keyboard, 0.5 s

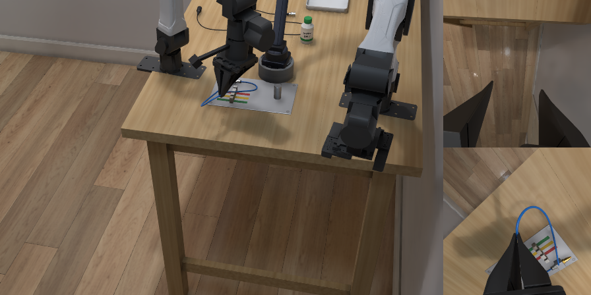R -25 921 1249, -10 99 -8, -74 -2 67, 3. L 269 892 978, -1 100 5, 93 3 -38, 75. Camera 1809, -2 66 75, 100 3 0

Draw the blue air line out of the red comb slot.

R> d19 f64 s17 i4 q8 l4 x3
